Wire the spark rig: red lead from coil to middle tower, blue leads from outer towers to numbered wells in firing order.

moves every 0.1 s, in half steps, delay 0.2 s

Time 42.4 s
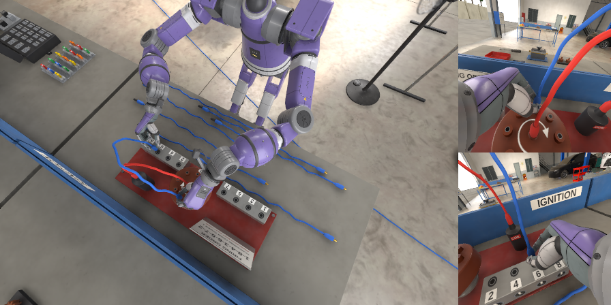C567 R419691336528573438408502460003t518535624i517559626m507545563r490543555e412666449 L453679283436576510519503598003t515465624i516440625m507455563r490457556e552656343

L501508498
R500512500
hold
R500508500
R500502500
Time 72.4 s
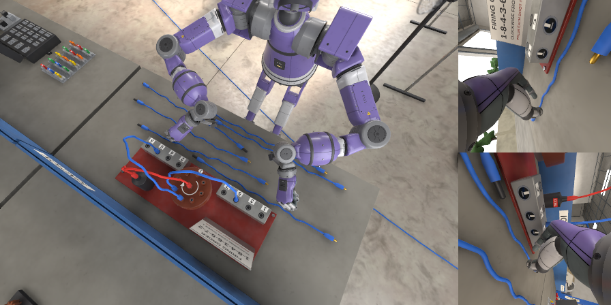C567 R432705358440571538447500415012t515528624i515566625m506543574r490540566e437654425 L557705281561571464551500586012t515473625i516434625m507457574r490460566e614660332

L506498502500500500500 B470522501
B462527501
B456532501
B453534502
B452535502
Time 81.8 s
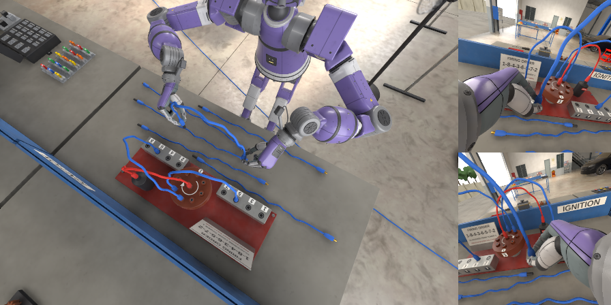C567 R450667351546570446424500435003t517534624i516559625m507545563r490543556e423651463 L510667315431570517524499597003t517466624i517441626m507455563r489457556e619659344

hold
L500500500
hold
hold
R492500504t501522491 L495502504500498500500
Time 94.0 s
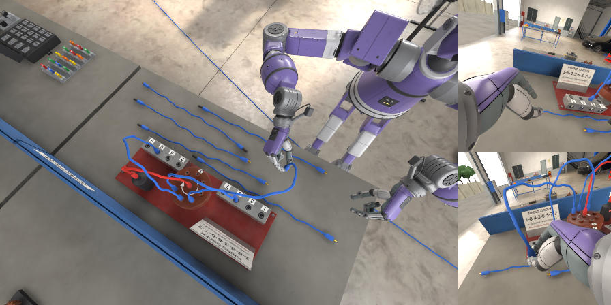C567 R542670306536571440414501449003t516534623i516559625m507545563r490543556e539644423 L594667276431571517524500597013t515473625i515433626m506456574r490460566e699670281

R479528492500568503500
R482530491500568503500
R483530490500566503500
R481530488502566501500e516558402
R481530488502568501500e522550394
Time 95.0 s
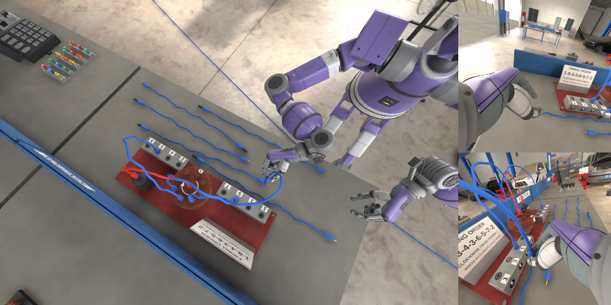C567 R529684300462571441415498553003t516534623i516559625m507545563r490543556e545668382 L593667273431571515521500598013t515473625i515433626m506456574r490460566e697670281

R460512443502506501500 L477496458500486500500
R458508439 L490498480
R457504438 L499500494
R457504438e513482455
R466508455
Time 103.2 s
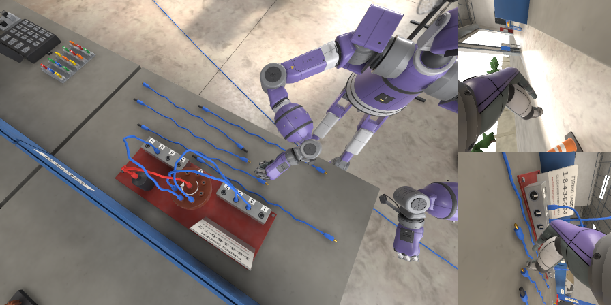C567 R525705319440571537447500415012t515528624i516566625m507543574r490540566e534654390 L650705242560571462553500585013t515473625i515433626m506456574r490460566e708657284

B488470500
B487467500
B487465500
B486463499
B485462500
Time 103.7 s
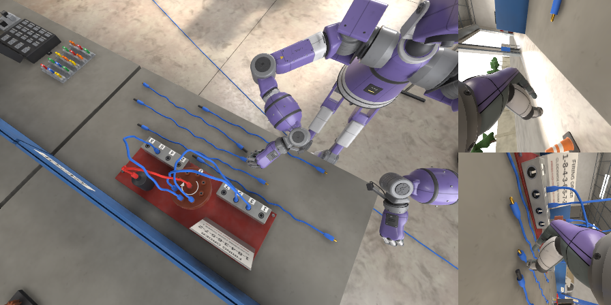C567 R515705332440571537447500415012t515528624i516566625m507543574r490540566e524654403 L641705255560571462553500585013t515473625i515433626m506456574r490460566e698657297

B484461500
B484460500
B484459499
B484458499
B483458499
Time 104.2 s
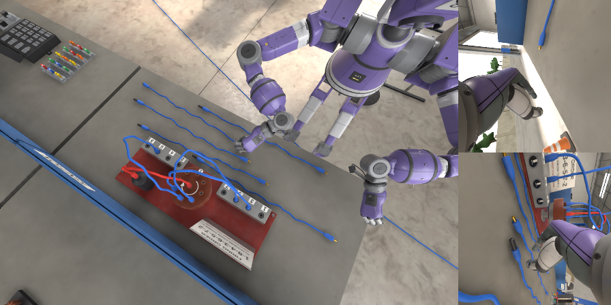C567 R502705349440571537447500415012t515528624i516566625m507543574r490540566e511654421 L628705272560571462553500585013t515473625i515433626m506456574r490460566e685657315

B483458500
B484460500
B485461500
B485461499
B485462499
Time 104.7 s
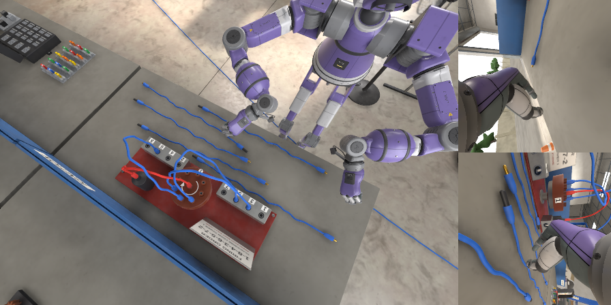C567 R489705368440571537447500415012t515528624i516566625m507543574r490540566e498654439 L614705290560571462553500585013t515473625i515433626m506456574r490460566e671657333

B486464499
B487467500
B488470500
B489472500
B490475500
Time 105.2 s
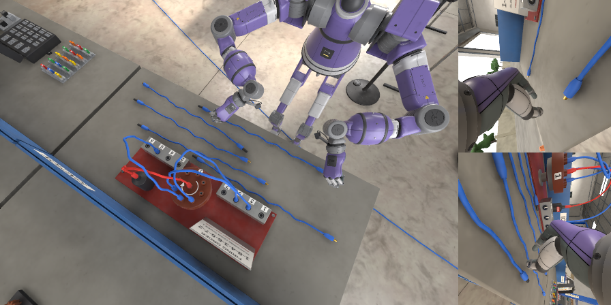C567 R477705384440571538447500415012t515528624i516566625m507543574r490540566e486654455 L602705306560571462554500584013t515473625i515433626m506456574r490460566e660657348

B491477500
B493481500
B494485499
B496489500
B497492500
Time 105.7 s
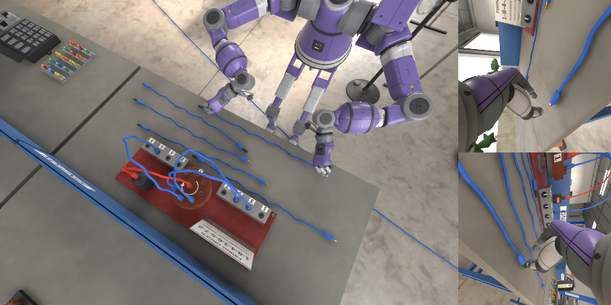C567 R469705394440571537447500415012t515528624i516566625m507543574r490540566e479654464 L594705316560571462554500584013t515473625i515433626m506456574r490460566e653657357

B498495500
hold
hold
hold
hold
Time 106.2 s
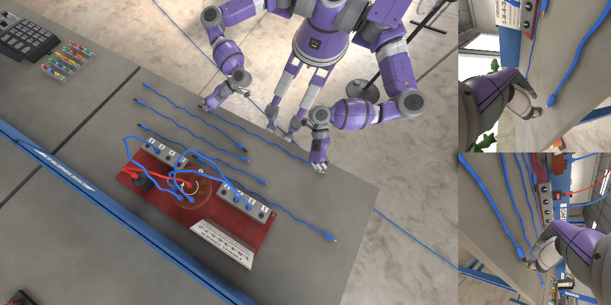C567 R467705397440571538447500415012t515528624i516566625m507543574r490540566e478654466 L592705319560571462554500584013t515473625i515433626m506456574r490460566e651657359

hold
R496516499 L498516503500502500500
R491530496500498500500 L498530503
R491538496 L498538503
R494530498 L499530502500502500500
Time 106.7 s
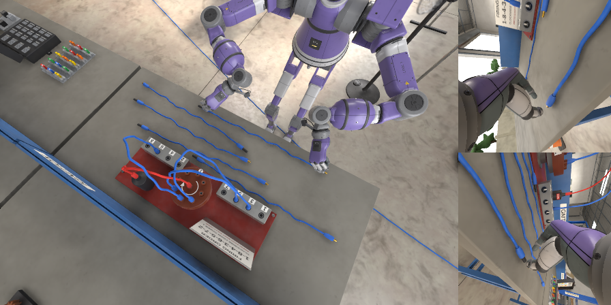C567 R467707397440571538447500415012t515528624i516566625m507543574r490540566e478655466 L592707319559571461554500584013t515473625i515433626m506456574r490460566e651658360

R499524502 L499524502
R500518500 L500518500
R500510500 L500512500
hold
hold
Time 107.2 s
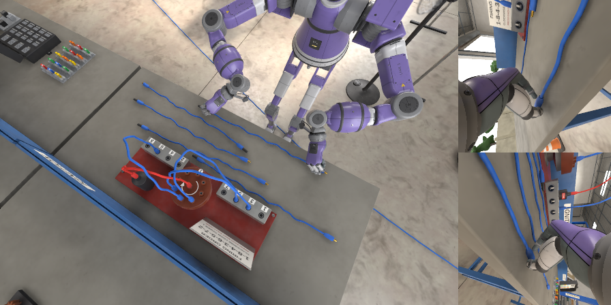C567 R466713396440571537447500415012t515528624i516566625m507543574r490540566e479657466 L592713319559571461555500584013t515473625i515433626m506456574r490460566e650661360

hold
Rt500504500i500496500 Lt500494500i500506500
R500502500
Rt500504500i500496500 Li500506500
Rt499504500i500495500 Lt500494500i501506500
Lt500496499i501505499
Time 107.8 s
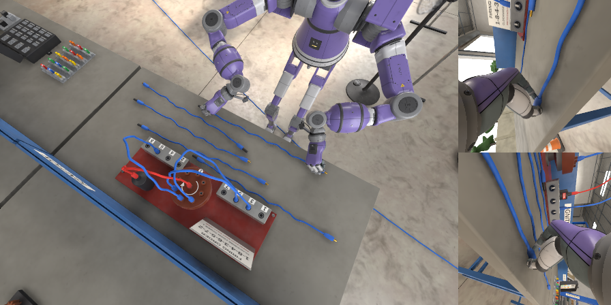C567 R466714396440571537447500415007t516531624i516563625m507543574r490540566e479658466 L592714319559571461555500583006t515468625i515438626m506456574r490460566e650661360

Rt500501500 Lt501489496i502511496m500500498r500500498
Rt501506498i501494498r500500499 Lt502483493i503517493m500500497r500500497
Rt501513495i502487495m500500497r500500497 Lt502481493i503518493m500500497
Rt502518493i503483493 Lt502481493i503518493m500500497r500500497
Rt502517494m500500497r500500497 Lm500500497r500500497
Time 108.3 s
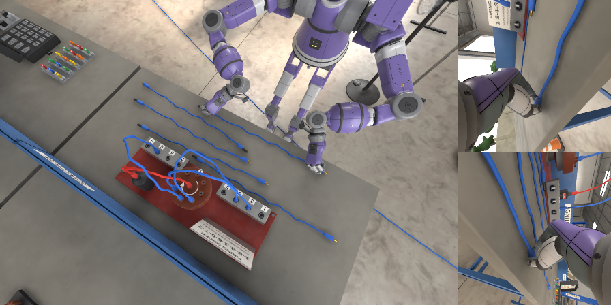C567 R466714396440571537447500415004t515533624i516560625m507543574r490540565e479658466 L592713319559571461555500583003t516466624i516441625m506456572r490460564e650661360

Rt502517494m500500497r500500497 Lm500500497
Ri503484494m500500497 Lm500500497r500500497
Rm500500497r500500497
Lt502482494m500500497r500499497
Rm500500497r500501497
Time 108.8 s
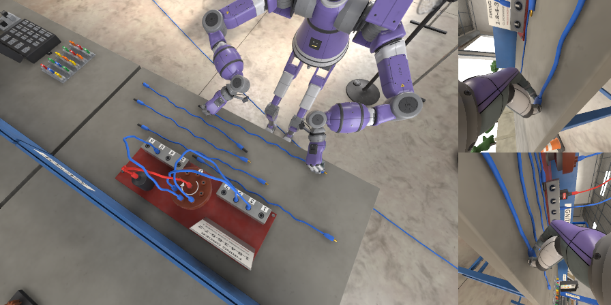C567 R466714396440571537447500415002t515534624i516559625m507543569r490540561e479658466 L592713319559571461555500583003t515466624i517441626m506456568r490460560e650661360

Lm500500497r500499498
hold
Rm500501497r500501498
Lt503482494m500499499r500499499
R501482498498500496500t503522492i503479491r500501499 L497482500502500504500t504477491i503523490
R505448496493502490500t503523491i503477490m500501499r500501499 L496448502504498511500t504475490i503524489r499498499
R506420495488502486500t503524491i504477490e485462516 L493420502507496518500
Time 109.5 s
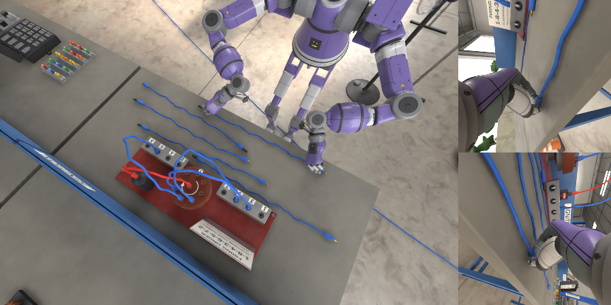C567 R466714396440571537448500415003t515534624i516559625m507544563r490542556e479657466 L592713319559571461555500583003t516466624i517441626m506455563r490458556e651660360

R508412496486502485500e485458516 L494414505508496519500
R511416496485504484500e487462518 L490418507510496520500e516462492
R515420494481506478500t508522491i498476489 L487420508511496526500e516464495
R520432490479506472500 L482430511513494532500e517472498
R528438486472508467500 L477438518517492540500
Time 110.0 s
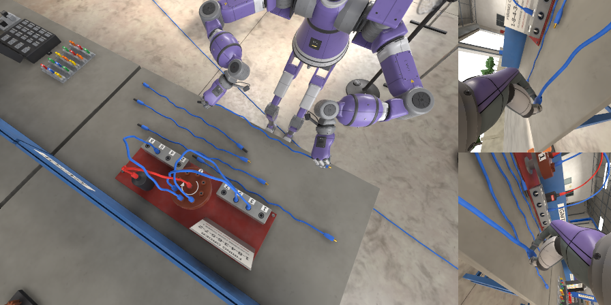C567 R469695395451582529445497416001t512536623i522559625m507545563r490543555e476648471 L589695321548582468553503585003t516466624i516441625m506455563r489456555e655652359

R536448482467508460500t508523491i503477490 L470450523523490547500
R543456479462510454500 L465456524525490554500
R546462479461510451500 L462464527524488558500
R547466480459510452500t502523491i499476489 L462466527524488558500
R547468480457510451500 L461468529526488559500e532500514
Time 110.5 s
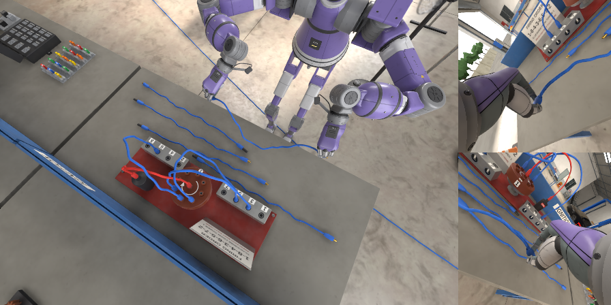C567 R478682390482598506438494422003t518535624i523559626m507545563r490543555e475646477 L581681326514598486544506589003t516466624i516441625m506455563r489456555e660649360

R547470480460510450500t504523491 L461470529526490559500
R548470479460510450500i504477490e500502537 L461470529523490560500
R548470479459510452500 L464472528525490561500
R548470479457510451500 L463472530525488561500
R550472480457510451500t500523490i498475488 L460474530526488559500
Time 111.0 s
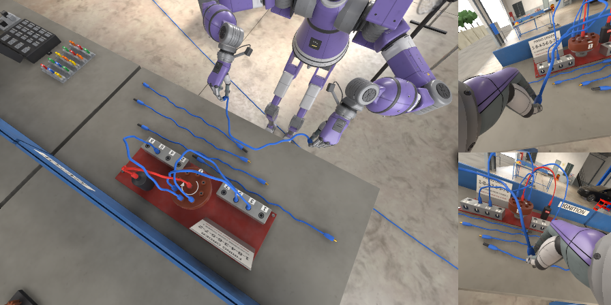C567 R492673383523593470429495430003t520535624i520560626m507545563r490543555e475647486 L569673335463593507532505595003t517466624i516441625m506455563r489456555e669651364

R538480486467508460500 L469480522519492544500
R519490492t506523491 L484490511510496523500t501475490i505524489
R505498496t508523490i501476489
R501500498500500500500 L500500500500500503500
hold
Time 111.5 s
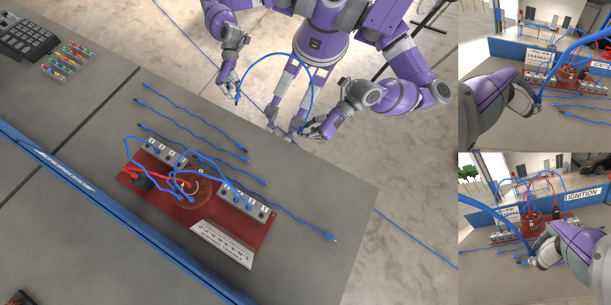C567 R502667378546571446424500435003t517534624i517559625m507545563r490543555e476650490 L561667341432571517524500597003t517466624i516441625m506455563r489456555e672654367

Rt502523491i501476489
hold
B501499500
Ri504478490 B507495500
R497500500 B518488501
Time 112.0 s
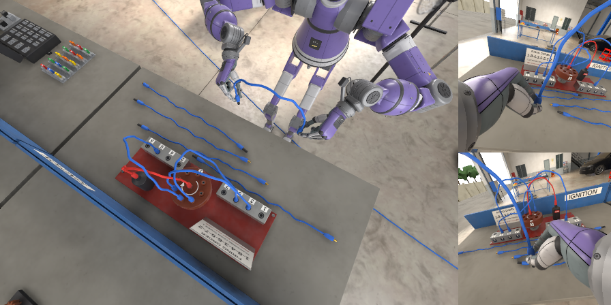C567 R502667378546571446424500435002t521535624i516559625m507545563r490543555e475650490 L561667341431570517524500597003t516466624i516441625m506455563r489456555e672654367

R494502498t499523491i503477490 B529479501
Rt500523491i498475488 B539472502
B544468502
Rt507523491i500476489 B547466502
Ri503477490 B547467501
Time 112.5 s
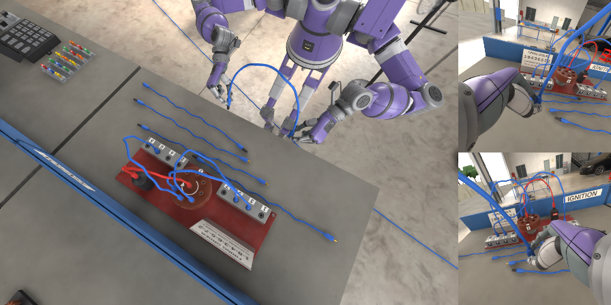C567 R488667372546571446424500435003t516535624i518559625m507545563r490543555e458650483 L547667335431570517524500597003t516466624i516441625m506455563r489456555e656654361

B544469501
Rt500523490 B537473502
Ri497475488 B529479502
B517488501
Rt507522491
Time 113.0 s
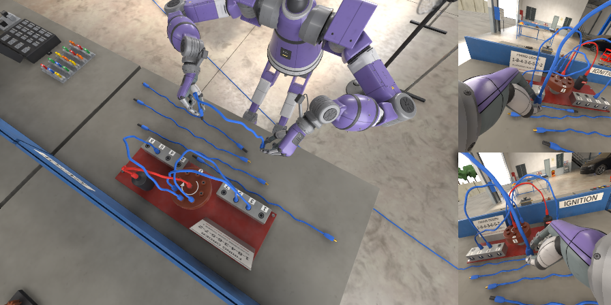C567 R463668360546571447424501435002t517535624i526559625m507545563r490543555e435650472 L522668324431571517523499597003t516466624i516441625m506455563r489456555e633654351

Rt508523491i501476489
hold
Ri503478490
L496502499
Rt499523491
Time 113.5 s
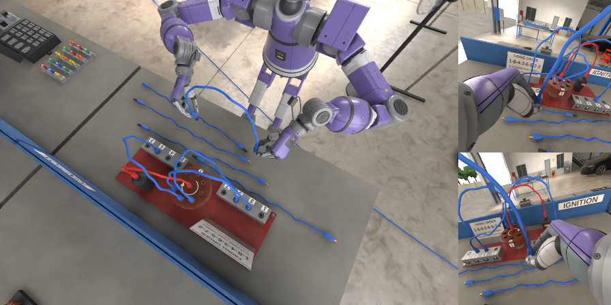C567 R461667360546571447424500435003t522534624i517559625m507545563r490543555e433650471 L521667323431570517523500597003t516466624i516441625m506455563r489456555e631654351

hold
hold
Rt497522491i504477490
hold
hold
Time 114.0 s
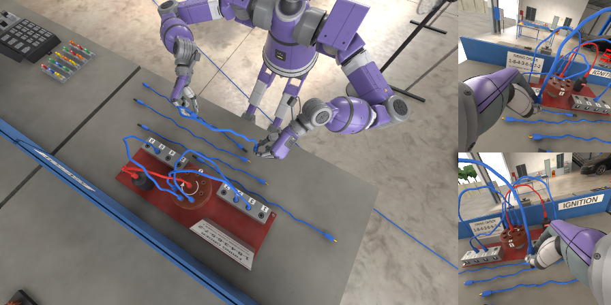C567 R461667359546571447424500435002t523535624i516559625m507545563r490543555e433650471 L520667323431571517523500597003t516466624i516441625m506455563r489456555e631654351

R490514497501524508500t498522491i501476489 L483504500498492499500
R479530494501548518500 L464506498497482498500t501476490i505525489
R473536492500560523500 L452508497495478496500
R472534491500562523500 L452506497494478498500
R473536490499564524500 L454508498494478498500
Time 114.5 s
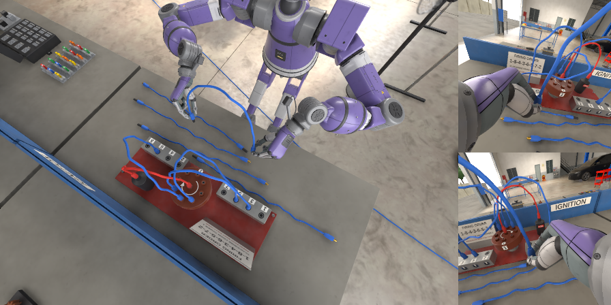C567 R457671358529574440413494451003t517535624i516559625m507545563r490543555e434655465 L515668322431571510516501599003t516466624i516441625m506455563r489456555e623659348

R473536490499562524500e531548411 L454508498497478498500
R473536490500562523500e537540410 L455508497497478498500
R472536487500562523500e541536411 L454508495495478496500
R475534484500554520500e544532418 L454508485494478498500
R477532480501546518500e540524430 L450510473495476496500
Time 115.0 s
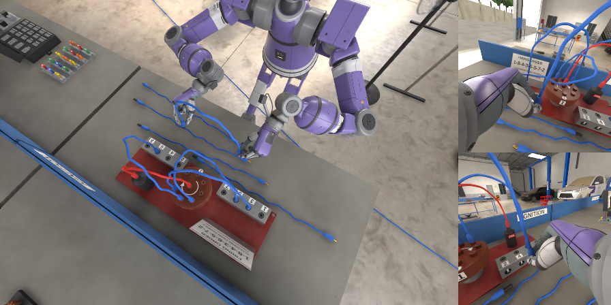C567 R448680356480575437403476502003t517535624i516559625m507545563r490543555e442667444 L504670321432573494496504600003t516466624i516441625m506455563r489456555e604665344

R478524476500534513500 L449508452495476496500
R477518470500522510500 L443508435494476498500e422494497
R478514463 L445512424494478498500e427488498
R477512453500504503500 L445510424494482498500e427486501
R477510443500502500500 L445508429497488498500e432484504
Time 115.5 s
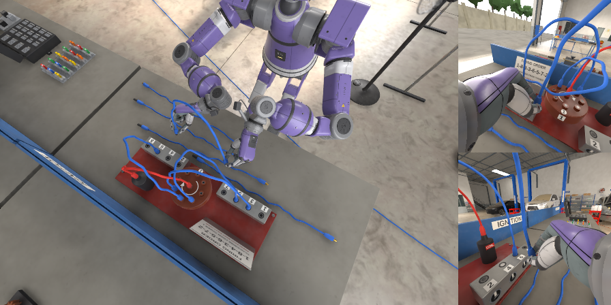C567 R441686350453571448412464532003t517535624i516559625m507545563r490543555e449670431 L490673309436574477476509597003t516466624i516441625m506455563r489456555e584665343

R477506438 L445504437497492500500e436482505
R473502432 L444504441t503475490e438478506
R473504432 L445506447
R479506447 L460506460
R490512470 L475510476
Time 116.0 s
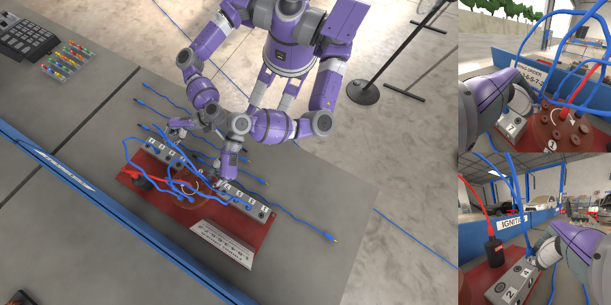C567 R434688335451571449413464533003t517535624i516559625m507545563r490543555e455668420 L476675292440574471468511594003t516466624i516441625m506455563r489456555e568660345

R495508486t501523491 L488506489
L494502498500502500500
hold
hold
hold
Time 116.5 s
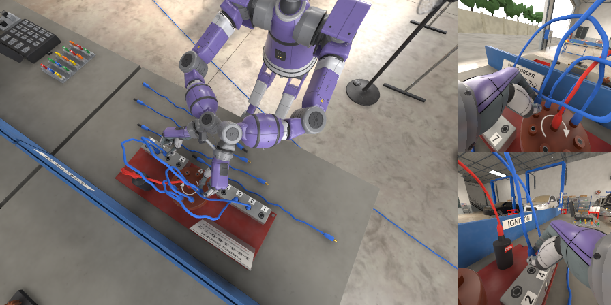C567 R432690329452571449413464533003t517534624i516559625m507545563r490543555e457667418 L472676288439574471468511594003t516466624i516441625m506455563r489456555e564660346

hold
R497498500493500490500
R496498499484500478500t500523491 L498500499
R496496499479500472500
R494498501480500473500e486504519 L497500500
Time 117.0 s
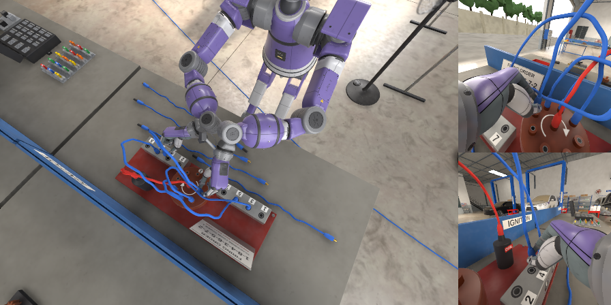C567 R432690329455572447411469534003t517534624i516559625m507545563r490543555e457668419 L472676288439574471469511594003t516466624i516441625m506455563r489456555e564660346

R497498500488500483500 L497500500
R497500500495500494500
hold
R500500500
L500500500503500500500
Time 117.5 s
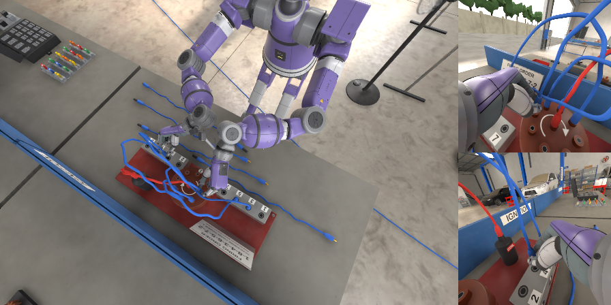C567 R431689329466571438408487536003t516534624i516559625m507545563r490543555e455669422 L471676288439574471469511594003t516466624i516441625m506455563r489456555e564660346

R500500500496500495500 L500502500503500502500
R500502500494500491500 L498502499505500504500
R499504502494500491500 L498504499
R499504502 L498502499503500502500
R497508500 L500506500
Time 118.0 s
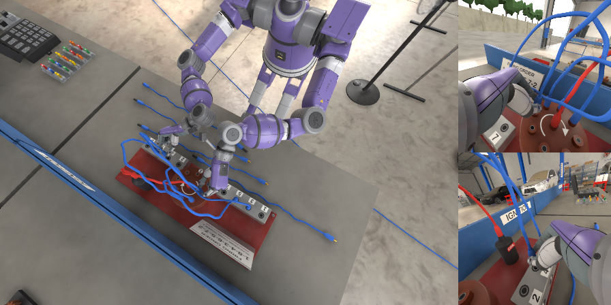C567 R432690329469570436407492536003t516534624i516559625m507545563r490543555e454669422 L471676288438574473468508594003t516466624i516441625m506455563r489456555e564660346

R500512500 L500512500
R500516500 L500516500
R500514500 L500514500
R500512500 L500510500
hold
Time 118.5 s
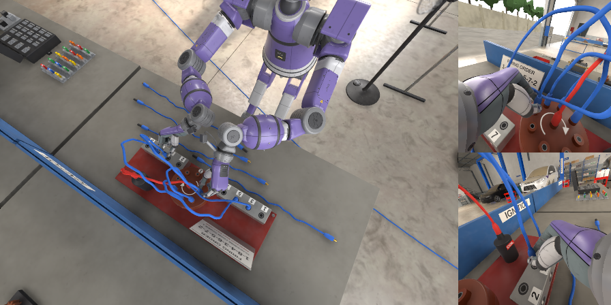C567 R431692329469570436407493537003t516534624i516559625m507545563r490543555e455670423 L471678288437573473468507595003t516466624i516441625m506455563r489456555e564661347

hold
hold
hold
hold
R496500499
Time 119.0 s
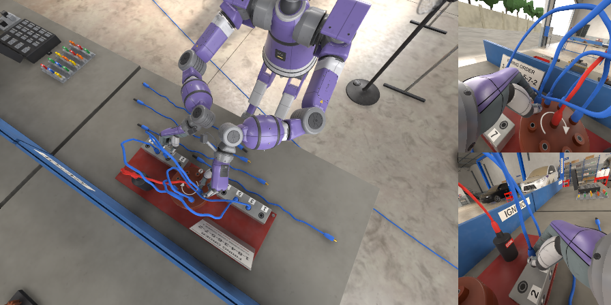C567 R432693329469570436407493537003t516534624i516559625m507545563r490543555e455671423 L471679288437573473468507595003t517466624i516441625m506455563r489456555e564661347

hold
hold
hold
hold
R500510500t501527488i506472486 L498512499t502471487i506529486
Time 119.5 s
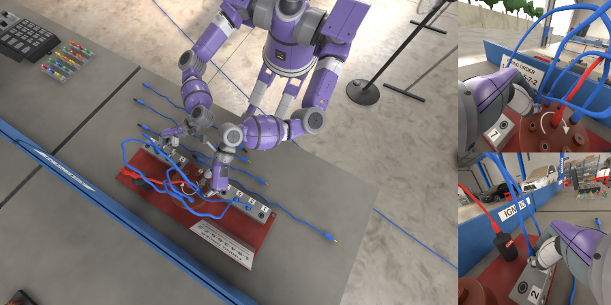C567 R431693329469570436407493537003t516534624i516559625m507545563r490543555e455671423 L471679288437573473468507595003t517466624i516441625m506455563r489456555e564661347

R500520500t502534483i507466481 L498520499t503464482i507535481
R500528500i507465480 L500524500t504463481i508536480
R498532499t501534483 L500528500t503463481
R497534498e500506503 L498528499
R497536500 L498532499
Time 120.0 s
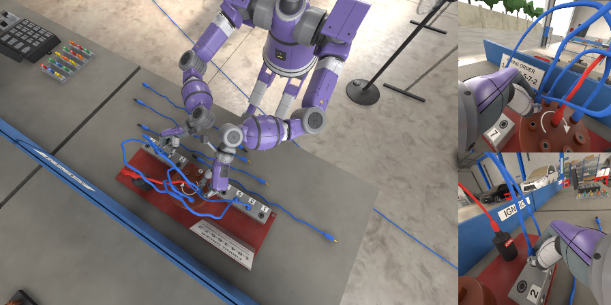C567 R432696329469570435407493537002t517535624i516559625m507545563r490543555e456672423 L472680288437573473468508595002t517465624i516441625m506455563r489456555e565662347

R497536500 L497534498
R497536498t502534482 L497532498502500497500
L497532498
hold
hold
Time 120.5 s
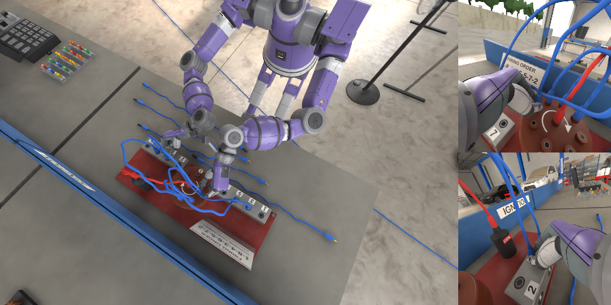C567 R432699329469569435407492537002t519535623i517559625m507545563r490543555e456673424 L472681288436572472468509594002t520464624i516440625m506455563r489456555e565663347

hold
hold
L497522498e498494499
L497512498t499473488i505528486m500500502r501501503
L498504499t497491497i502511496m500501507r501501505
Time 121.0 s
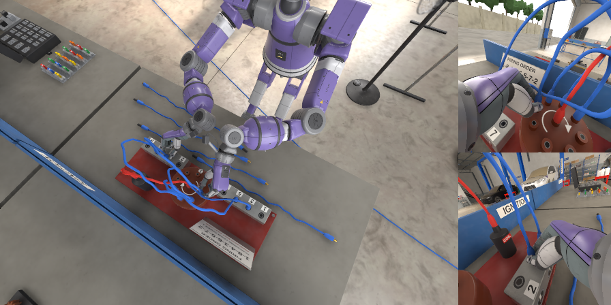C567 R432699329469569435407492537002t519535623i517559625m507545563r490543555e456673424 L472681288436572472468509594002t520464624i516440625m506455563r489456555e565663347

L498496499t496504501i500497500m500501506r501503507
L498488496504500501500t496506501i499496500m500501508r500501506
L496484495508500506500t496506500i499496500r500501505
L498482493510500507500r500501504
L496484492510500507500t499501500i499498500m500500502
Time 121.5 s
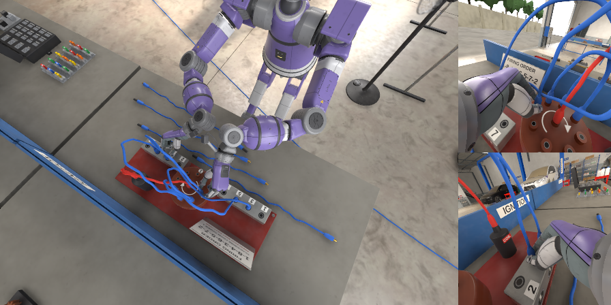C567 R431699329469569435407492537002t519535623i517559625m507545563r490543555e456673424 L472679288437573474468506595007t516469625i516437625m506457571r490459563e565661346

L496490495506500505500t500499500
Li499499500
hold
hold
Li499500500
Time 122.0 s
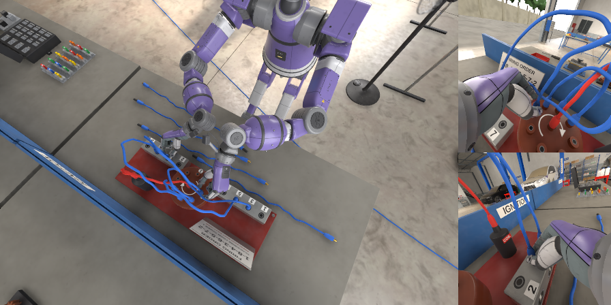C567 R431699329469569435407492537002t519535623i517559625m507545563r490543555e456673424 L472676288433571478468499595010t515470624i515435625m507457574r490460566e565660346

L497504498i499501500
L495506496
L495506496
Li500501500
hold
Li500501499
L497504498t500498500i500504500
Lt500495500i500505500
L494504498
Lt500495500i501506500
